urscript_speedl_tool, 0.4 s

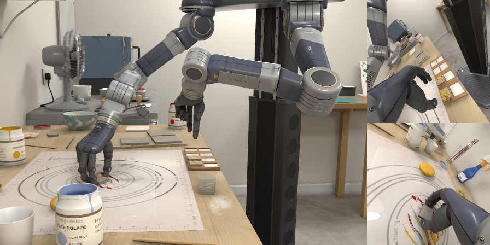R -223 330 1054, 0 100 0, -51 0 -86, 36, tips 15 21 125, 24 71 126, 6 71 126, -10 40 66, -22 39 59. L 31 230 1184, -2 100 10, 11 10 -99, 48, tips 15 -15 124, 24 -78 125, 6 -79 125, -10 -40 66, -22 -39 59. Base. Camera 1206, 0 17 99, 100 0 0

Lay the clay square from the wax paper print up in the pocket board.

speedl(in_tool([0.000, 0.001, -0.004, 0.00, 0.00, 0.00]), a=5) # right
rq_move(206) # right
set_thumb([0.002, 0.043, -0.008]) # right
set_index([-0.002, -0.010, -0.002]) # right
set_middle([0.000, -0.019, -0.005]) # right
set_ring([0.000, 0.000, -0.008]) # right
set_little([0.002, 0.000, -0.007]) # right
speedl(in_tool([-0.041, 0.037, -0.056, 0.59, -0.07, -0.34]), a=5) # left
rq_move(126) # left
set_thumb([0.000, 0.000, 0.000]) # left
set_index([0.000, 0.000, 0.000]) # left
set_middle([0.000, 0.000, 0.000]) # left
set_ring([0.000, 0.000, 0.000]) # left
set_little([0.000, 0.000, 0.000]) # left
set_base([0.000, 0.000, 0.000])
